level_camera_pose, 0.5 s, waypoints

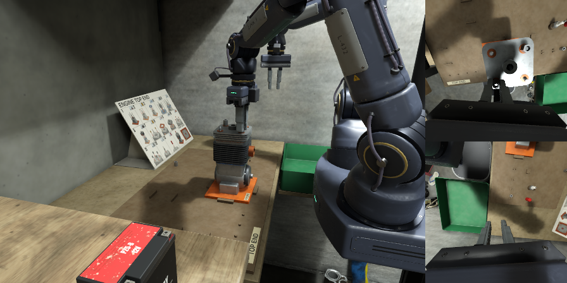R 244 130 1104, 0 100 0, -99 0 11, 21. L 83 208 771, 0 100 0, 50 0 86, 15. Base. Camera 1242, 0 31 95, 100 1 0
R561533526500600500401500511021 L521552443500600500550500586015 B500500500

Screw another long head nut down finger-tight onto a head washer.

R561533526500600500401500510021 L521552443500600500560500580030 B501500500
